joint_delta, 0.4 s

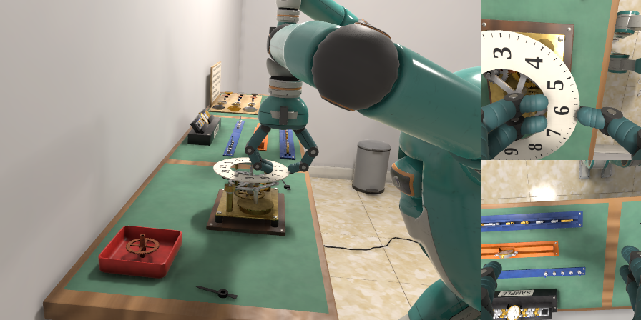R joints 151 98 -89 107 -61 110 134, 416 -338 212, 0 0 -100, 0 100 0, 126, tips 0 -75 146, 12 74 147, -12 74 147. L joints 132 64 -78 117 -68 89 -98, 420 95 86, -1 -1 -100, -100 1 1, 28, tips 0 24 130, 12 -20 131, -12 -20 130. Torso joints 358. Base. Camera 445 903 355, 6 -95 -30, -100 -8 5

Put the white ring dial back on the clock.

L492499497506490493503485t500495498i500505498m500504498 B500500500
